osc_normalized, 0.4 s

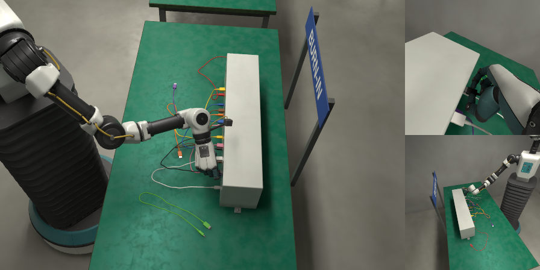R 382 -634 110, 18 -28 -94, -66 -75 9, 4, tips 17 33 106, 21 59 108, 7 45 63, -10 43 56, -22 42 51. Base. Camera -131 -1110 1344, 39 43 -82, 77 -64 3

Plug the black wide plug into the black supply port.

[0.003, 0.012, -0.001, -0.080, 0.077, -0.111, 1.00, 0.000, 0.000, 0.000, 0.000, 0.000, 0.000, 0.000, 0.000, 0.000, 0.000, 0.000, 0.000, 0.000, 0.000, 0.000, 0.000, 0.000, 0.000]
